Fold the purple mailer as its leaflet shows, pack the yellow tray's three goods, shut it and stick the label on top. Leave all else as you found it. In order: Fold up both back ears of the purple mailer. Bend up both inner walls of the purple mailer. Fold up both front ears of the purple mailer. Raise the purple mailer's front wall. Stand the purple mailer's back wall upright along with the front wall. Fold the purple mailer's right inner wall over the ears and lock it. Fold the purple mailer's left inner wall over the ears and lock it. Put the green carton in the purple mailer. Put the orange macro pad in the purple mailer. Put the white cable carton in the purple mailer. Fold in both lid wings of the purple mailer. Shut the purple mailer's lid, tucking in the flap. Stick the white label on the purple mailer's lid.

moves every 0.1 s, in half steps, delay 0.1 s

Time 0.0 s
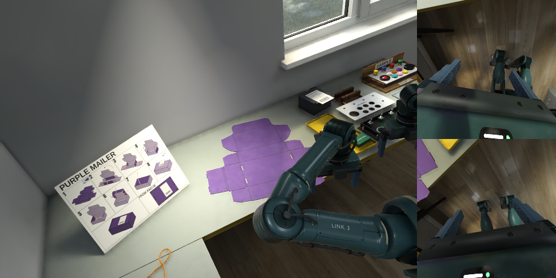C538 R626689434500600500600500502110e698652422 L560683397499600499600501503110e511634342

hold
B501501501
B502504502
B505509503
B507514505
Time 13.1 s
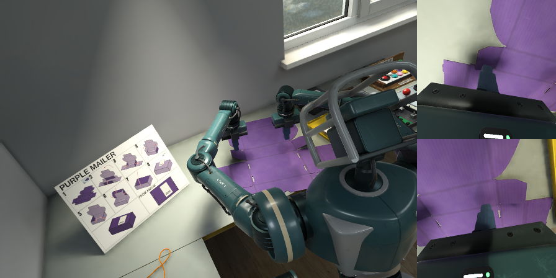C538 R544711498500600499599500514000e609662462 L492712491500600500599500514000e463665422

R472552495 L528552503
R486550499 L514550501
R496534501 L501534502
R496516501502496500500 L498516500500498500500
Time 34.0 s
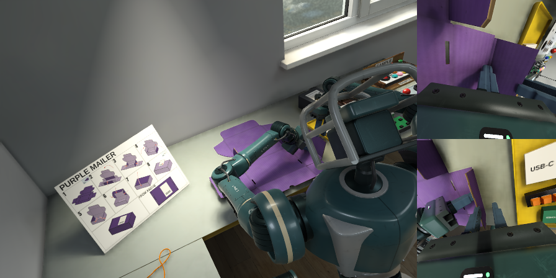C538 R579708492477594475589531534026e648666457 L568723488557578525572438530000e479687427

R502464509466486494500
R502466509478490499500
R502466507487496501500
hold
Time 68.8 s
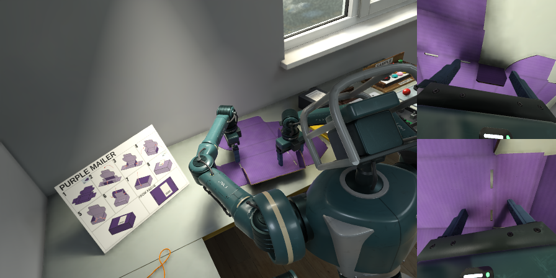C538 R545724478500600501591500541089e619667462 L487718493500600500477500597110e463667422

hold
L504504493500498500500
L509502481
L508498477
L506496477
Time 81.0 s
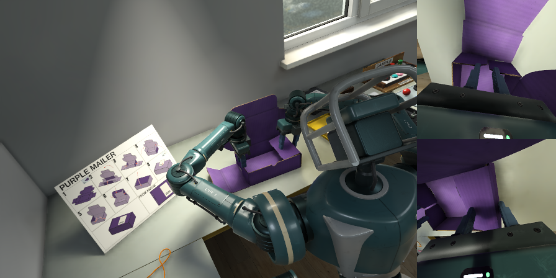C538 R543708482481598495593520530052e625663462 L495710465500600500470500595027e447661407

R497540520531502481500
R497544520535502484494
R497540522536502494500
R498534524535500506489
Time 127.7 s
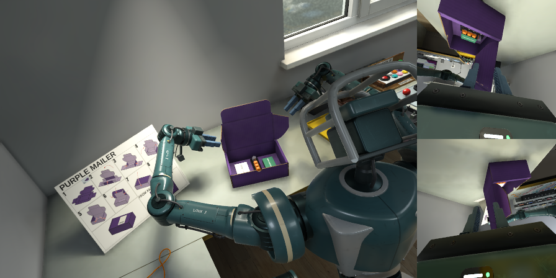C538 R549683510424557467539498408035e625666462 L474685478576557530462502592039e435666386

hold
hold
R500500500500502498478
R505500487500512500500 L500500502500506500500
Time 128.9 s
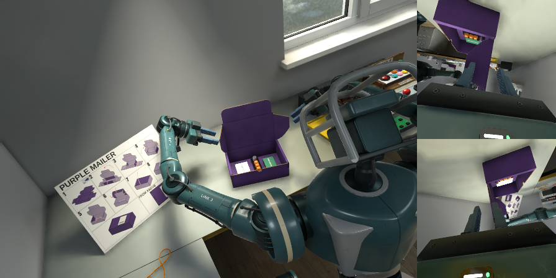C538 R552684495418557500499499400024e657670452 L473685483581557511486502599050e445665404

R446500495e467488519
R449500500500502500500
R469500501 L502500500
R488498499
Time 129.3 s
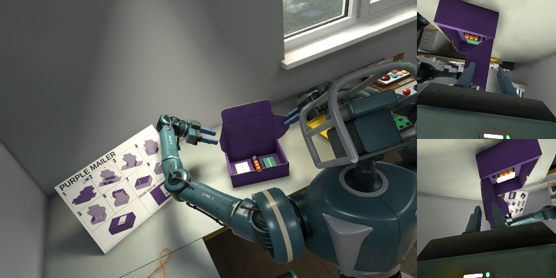C538 R542684492418557505493499400024e652668455 L473685483582557510488501599050e445665405

hold
R500500500500500500476
hold
hold
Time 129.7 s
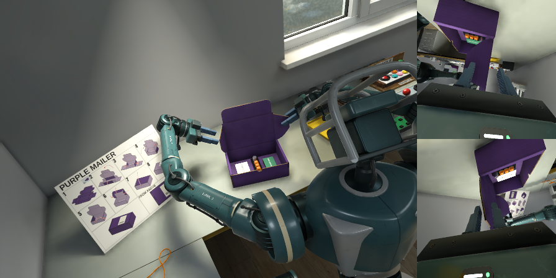C538 R540683492418557505493499400021e651668456 L473685483581557510488501599050e445664405

hold
hold
hold
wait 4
L524500495
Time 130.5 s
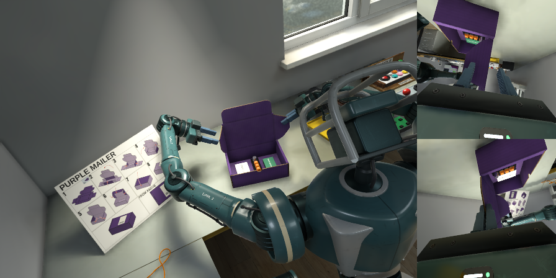C538 R540683492418557505493499400002e651668456 L473685483581557510488501599050e445664405

L547500493
L550500496
L542500504500502500493
L535500508e504492507
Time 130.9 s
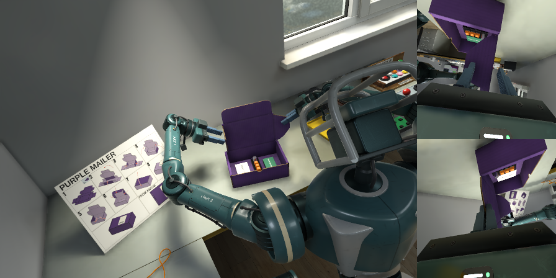C538 R540683492418557505493499400002e651668456 L481685482581557510488500599050e443666402

L530500511500500500482e506496508
L524498512e506498508
L520500513500500500484
L513500513
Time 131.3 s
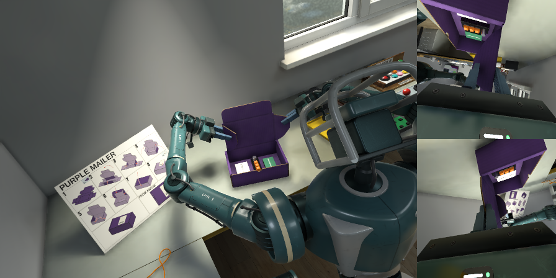C538 R541683492418557505493499400002e651668455 L488685484581557509488501599031e445665404

L509500514
L504500509
hold
hold
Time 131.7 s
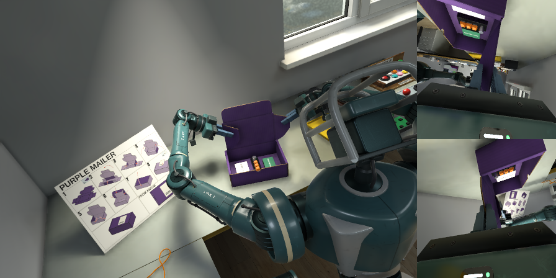C538 R541683492418557505493499400002e651668455 L490685486581558509489501599018e447664407

L502500500500500500491
L502500500500500500491
L500500500500498500492
hold
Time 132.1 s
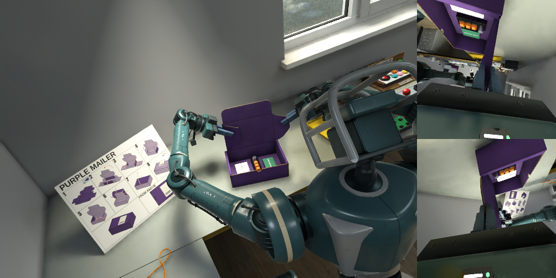C538 R540683492418557505493499400002e651668456 L490685486581558509489501599009e447664407

L497500503502498500497
L499500504
hold
hold
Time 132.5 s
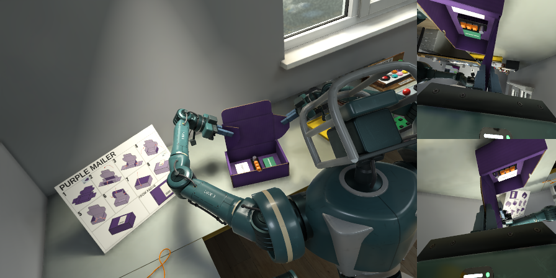C538 R540683493418557506493499400002e651668456 L490685486581558508490501600007e447664407

hold
hold
R500500498498498500514
hold
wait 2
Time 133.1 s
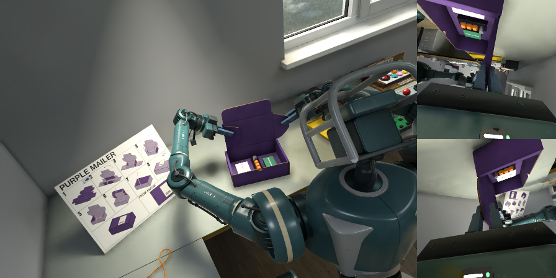C538 R540683492418557505493499400016e651668456 L490685486581558509489500599007e447664407

R517500498
R546500497502498500500
R561500504502492500534
R553502519502488499500
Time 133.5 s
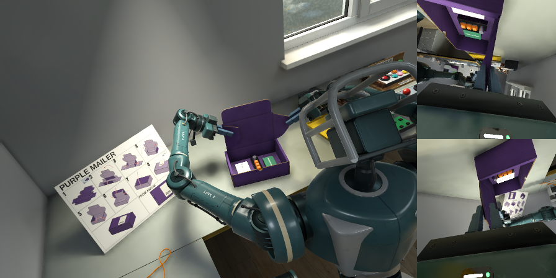C538 R547683492418557504495500400017e654668454 L490685486581558509489500599007e447664407

R530502538502482499500
R505500557500476500500
R476500548498480500500
R453500517500490500500
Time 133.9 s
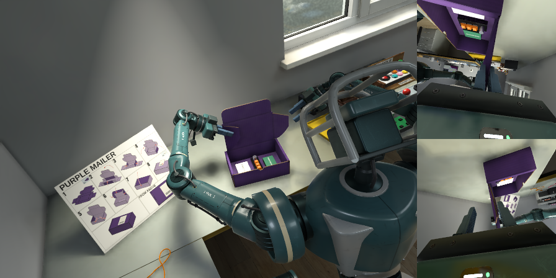C538 R552684501418557492510500400050e652670455 L490685486581558509488500599007e447665407

R453498497
R477500494
hold
hold
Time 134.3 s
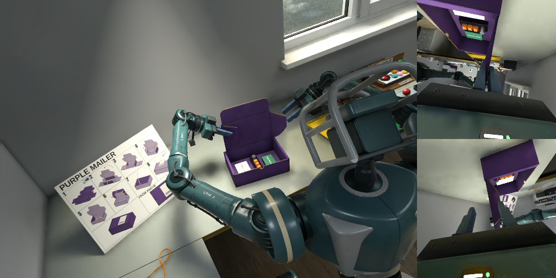C538 R545684502419557490513500401050e644670458 L489685487581558510487500599007e446664406

hold
R489500487500492500506
R483500477500482500514
R476500474500486502500
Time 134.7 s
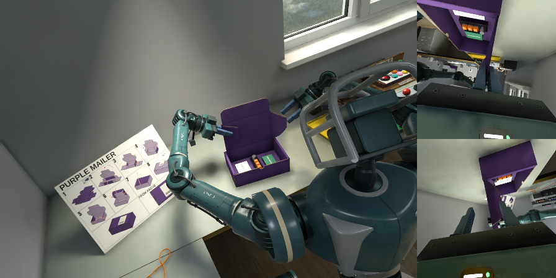C538 R544684500420558485518500402060e643670458 L489685486581558510487500599007e446664406

R474500473500496502504
R469500476500500500500 L504500499
R466500479
R463500483
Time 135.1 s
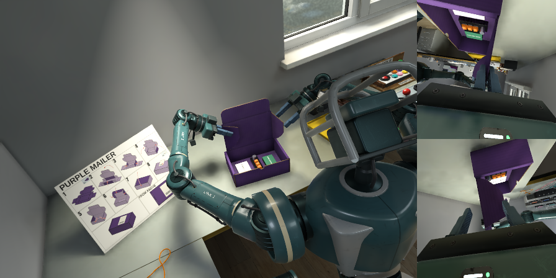C538 R539684495420557481523500403068e640671459 L489685486581558510488500599007e447664406

R464500487
R477500492
hold
hold
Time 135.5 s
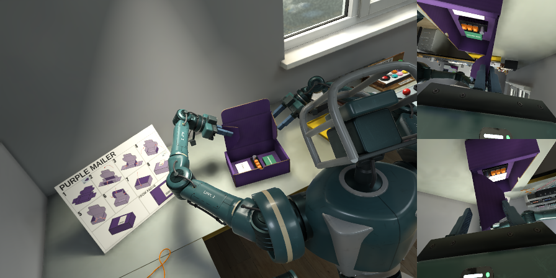C538 R533683492420557482522500403068e636670460 L489685486581558509488500599007e447664406

R492500498502504500497
R483500496504508501492
R476500496
R474500498502502500487
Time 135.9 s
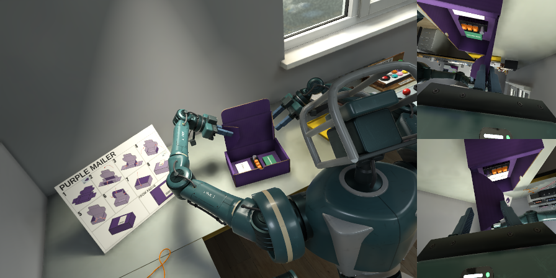C538 R530684492420557485519502402060e636670460 L489685486581558509488500599007e447664406

R475500500
R477500501500500500482
R481500504e485492503
R482500506500500502481
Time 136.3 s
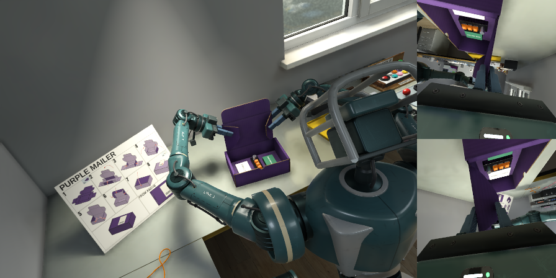C538 R525684492420557485519502402034e632670461 L490685486581558510488500599007e447664406

R486498509
R490500508
R493500504
R497500503
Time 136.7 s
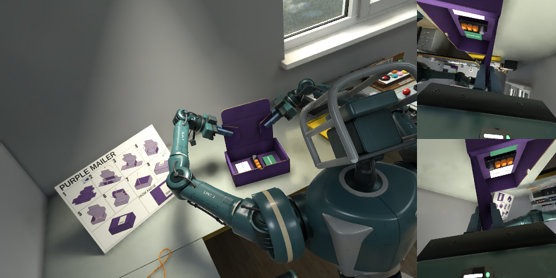C538 R522683493419557485519502402020e629669462 L489685486581558510488500599007e447665406

hold
R500500500500502500487
R500500500
hold
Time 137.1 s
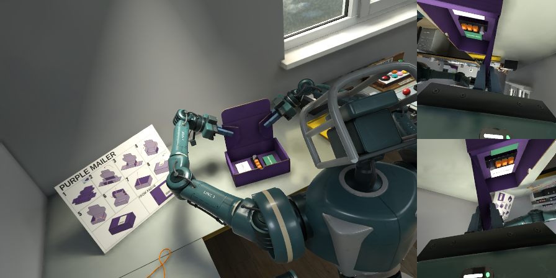C538 R522683494419557485519502402013e629669462 L490685486581558510488500599007e447665406

hold
hold
hold
R500500500500500500497
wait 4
R506500510502494499500 L508500500498492500500
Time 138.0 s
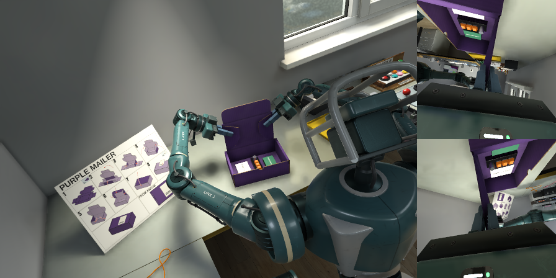C538 R522683493419557485519501402007e628669462 L490685486581558509489500599006e447665407

R510500517502486499500 L516500500498484500500
R511500521500484500500 L519500496500480500500
R510500519500484500500 L519500496500482500500
R510500519500484500500 L519500496500482500500
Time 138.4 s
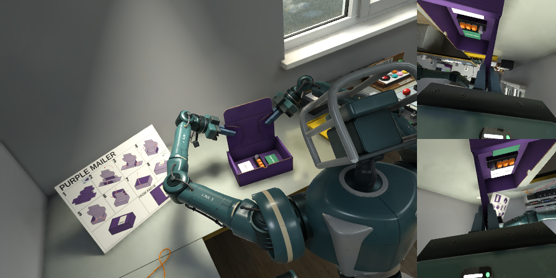C538 R524683496421557477529502404007e625669462 L492685486580558517479500598007e444665402

R510500519502486500500 L519500498500484500500
R505500512 L511500498500490498500
R501500504500500500500 L504500499
L500500498498500500500
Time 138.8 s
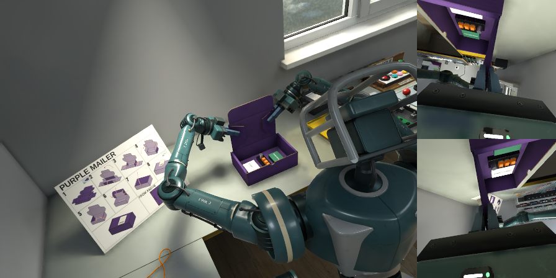C538 R527683499424557469539502408007e619668462 L496685486577558526468500595007e441665397

hold
hold
L499500494504494501521
L492496484506488501527
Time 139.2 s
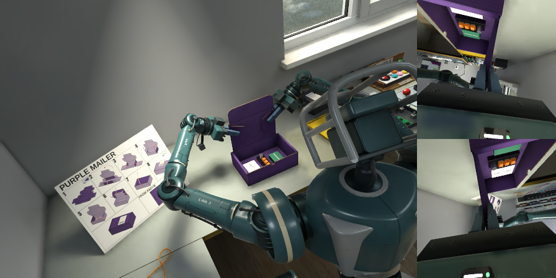C538 R527683499424557468539501408007e618668462 L496685485577558526468500595007e441665397

R500500502502502500500 L459476465502492500500
R500500498506502501500 L430456450498498501500
R504502491515502506500 L436454431495502511500
R509504481524502510500 L463462415494506523500
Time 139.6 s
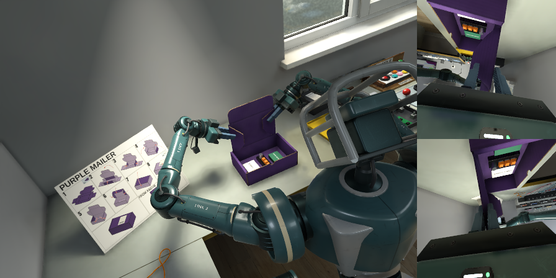C538 R526683499424557470539504408007e619668462 L488681479575558531463498593034e436664388

R513506472534500514500 L487470408494510534500
R514510468541500516500 L499476411493510537511
R515516464547500519500 L514478423493510537500e496468474
R516522461553498521500 L530480437493512537528
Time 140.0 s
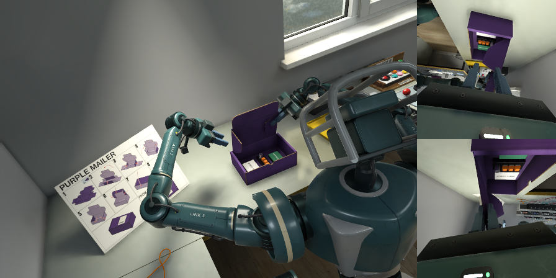C538 R529685494418555485536530412007e634673461 L483674460562575525468494595038e432658377

R515526463555498521500 L553488457491514537500
R512528466553498521500 L571496478491514537500
R511528472547498519500 L586504500491512537500
R508526475539498518500 L597512517490512533500e554452599
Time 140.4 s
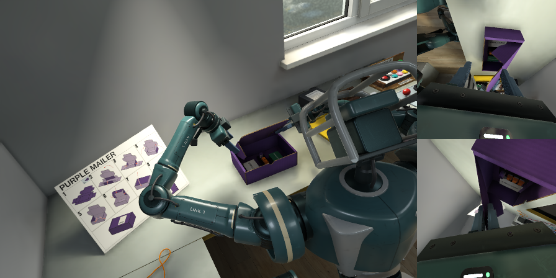C538 R532690486410543505528568432007e649680454 L493671450540590516479492598066e435651382

R506520483530498513500 L603518533491510527500
R505514489520498509500 L603522543493508519500
R501508494511500505500 L602522547498504510500
R500504498505500503500 L595520548
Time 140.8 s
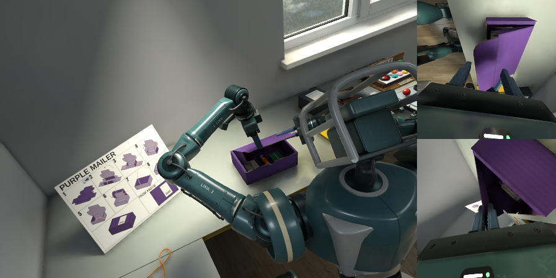C538 R534694483406532514521584451007e655686450 L515674456520598508488494599066e449642404

L573518538500500500500
R500500500 L549516528
L523510516
L507504504
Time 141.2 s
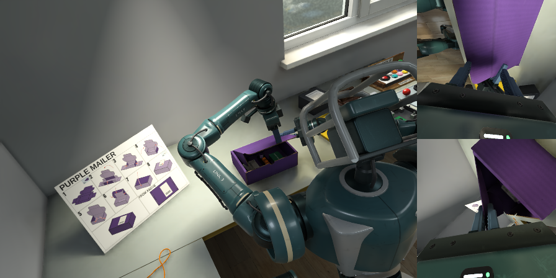C538 R534695482406531514521586453007e656687449 L531678464518598507489495599066e461641417

hold
L500500500
L500502500500500500506
L498514500500502500500
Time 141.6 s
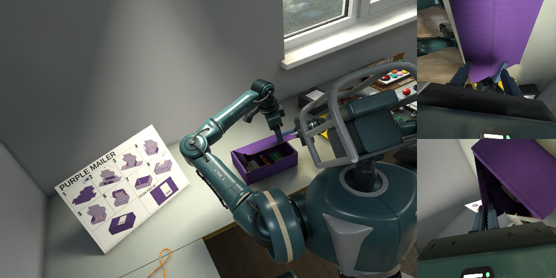C538 R534695482406531514521586453007e656687449 L532679465519598508489494599066e462642417

L499528498500506500500e491508496
L499534496
L502534492
L501536488
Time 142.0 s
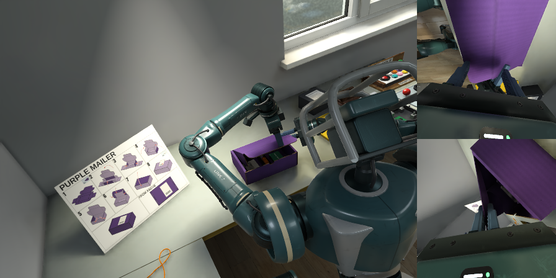C538 R534695483406531515521586453007e656687449 L532683464519598507492495600072e461643417

L501538488
L493538504502500500500
L488538526504500501500
L486534532505500503500
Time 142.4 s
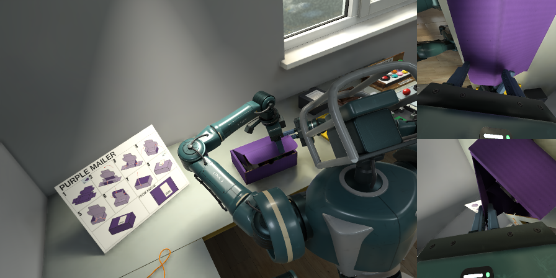C538 R534695482406530515521586454007e656687449 L532690463519598507492494599072e459646416

L490530526509500504500
L491528520517500506500
R498492493 L489524518522500510493
L490518514524500510500
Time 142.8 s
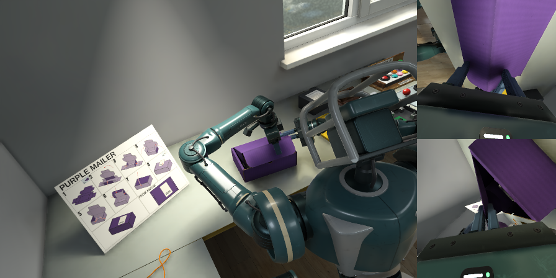C538 R534696483406531515521586453007e656687449 L530695468517598514492487599072e459648417

L491512512520498509480
L492510508515498506500
L492510506509500504500
L493510502503500503497
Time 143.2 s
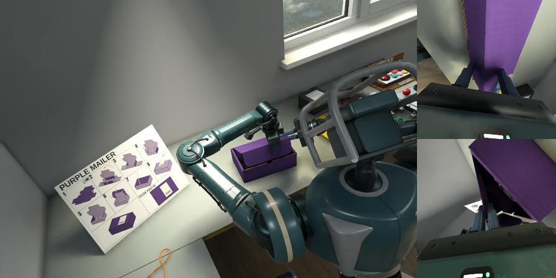C538 R533696482406531515521586453007e655687449 L529696470512595530493471595052e457648415

hold
hold
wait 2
R500500500500500500500 L500500500500500500500
hold
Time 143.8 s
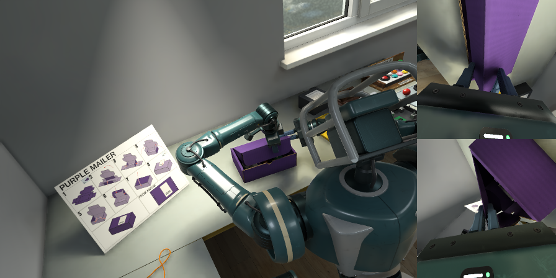C538 R533696482406531515521586453007e655687449 L529696471511594532494469595050e457648415

hold
hold
hold
R500502498502500500500 L495508503500508502504
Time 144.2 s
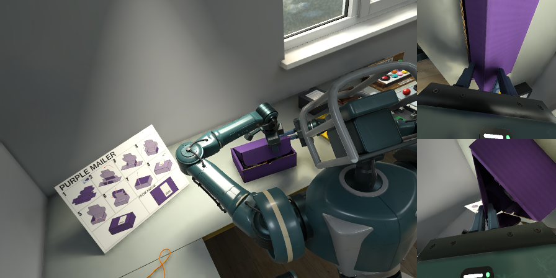C538 R533696482406531515521586453007e655687449 L529696471512594532494469595050e457648415

R500504498504500501500 L491514504498516501503
R501506496507498504500 L491518502498512501500
R502508492511498505500 L494518499500506502494
R502510492516498504500 L497518495
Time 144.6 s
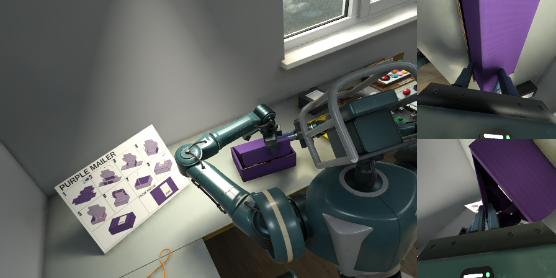C538 R533697482406529517519588457007e656688449 L528698471514594531501469595050e456649415

R503510495516498504500 L498518493498500501500
R503504497510498502500 L497512495
L497508497
R502498499500500500500
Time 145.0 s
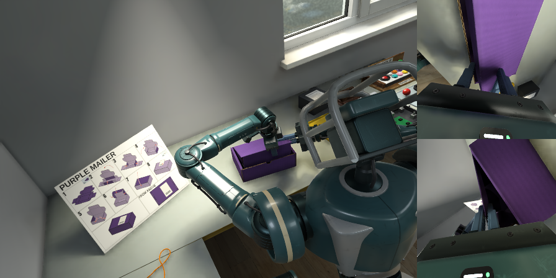C538 R533699481405525518518592465007e657690447 L528700470514594531502469595049e456650414

hold
hold
R500500500 L500500500500500500500
hold
hold
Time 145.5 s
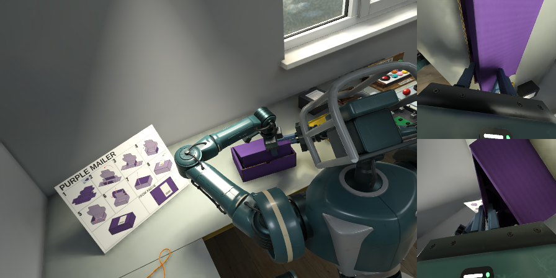C538 R533699481405525519518592465007e657690447 L528700470514594531502468595049e455650414

hold
hold
R500504498500500500515 L497502489496504501508
R505506497 L493502480494506501500
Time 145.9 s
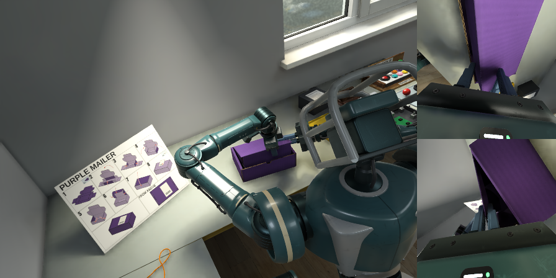C538 R533699481405525519517592465007e657690447 L528700470514594531502469595050e455650414

R522502493 L493500486
R542492489 L498500493498502500500
R561484488
R571482495500502500504 L500502500496500499500
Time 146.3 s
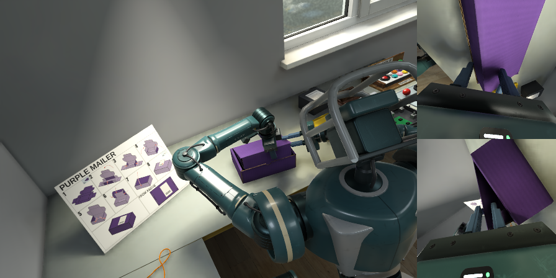C538 R540698479405525519518592465022e661689445 L527699467515595528505471596057e454650413

R581492532501510496500 L500506498486500497500
R584504570504518491500 L501508494475500494503
R588510589505522489500 L501512494471500493500
R589510593504524491500 L501514494475500494500
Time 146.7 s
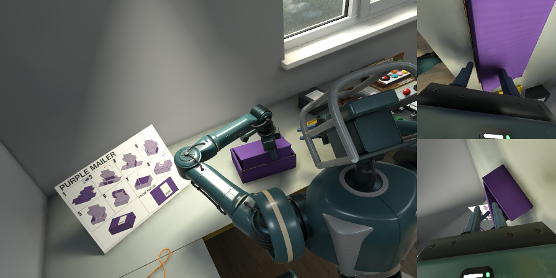C538 R558697489408529528518592465026e673684437 L527700466518597516504483598060e455651414

R589508593504524491500 L501520494483500496500
R589508591505524489500 L501524494490500498500
R589508591505524489500 L501526496
R589506591507524489500e507486496 L500526498
